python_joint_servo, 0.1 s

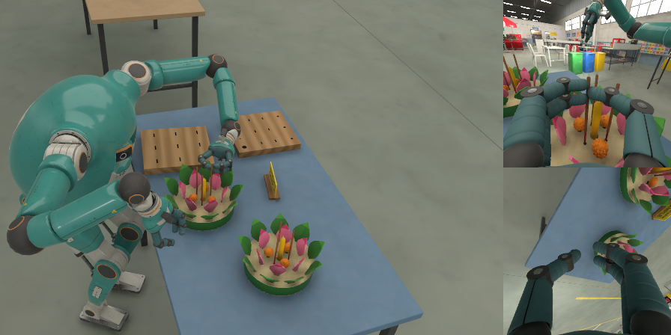R joints 35 97 27 101 111 -97 -46, 462 -402 1011, 27 30 -91, 22 90 37, 17, tips 0 -18 146, 12 16 146, -12 17 146. L joints 98 70 -85 114 30 30 137, 459 -28 929, -2 -100 2, -100 2 1, 0, tips 0 10 130, 12 -7 131, -12 -7 131. Torso joints 352. Base. Camera 783 -1255 2024, -12 75 -65, 97 22 8
right.servo_j([0.603, 1.689, 0.473, 1.761, 1.938, -1.694, -0.810])
right.gripper.move(0.017)
right.move_thumb(0.000, -0.018, 0.146)
right.move_index(0.012, 0.016, 0.146)
right.move_middle(-0.012, 0.017, 0.146)
left.servo_j([1.708, 1.221, -1.480, 1.982, 0.516, 0.527, 2.392])
left.gripper.move(0.000)
left.move_thumb(0.000, 0.010, 0.130)
left.move_index(0.012, -0.007, 0.131)
left.move_middle(-0.012, -0.007, 0.131)
torso.move(0.352)
base.move(0.000, 0.000, 0.000)

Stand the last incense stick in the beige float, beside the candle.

right.move_thumb(0.000, -0.017, 0.146)
left.servo_j([1.687, 1.208, -1.481, 1.969, 0.511, 0.534, 2.375])
left.move_thumb(0.000, 0.006, 0.127)
left.move_index(0.012, -0.005, 0.130)
left.move_middle(-0.012, -0.004, 0.129)
